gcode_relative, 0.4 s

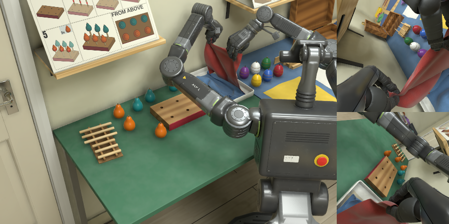R 507 211 215, 23 19 -96, -63 78 0, 0, tips 16 42 125, 21 53 126, 4 49 127, -12 47 121, -28 48 110. L 645 317 218, 25 21 -95, -63 78 0, 0, tips 15 -40 123, 22 -53 126, 4 -51 125, -13 -47 122, -27 -49 109. Base. Camera -990 395 1083, 78 6 -62, 7 -100 0

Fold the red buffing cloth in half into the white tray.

T1 G91 G1 X-6.8 Y8.3 Z-3.5 A0.0 B0.0 C0.0 S0.6
T2 G91 G1 X-11.2 Y13.7 Z-3.3
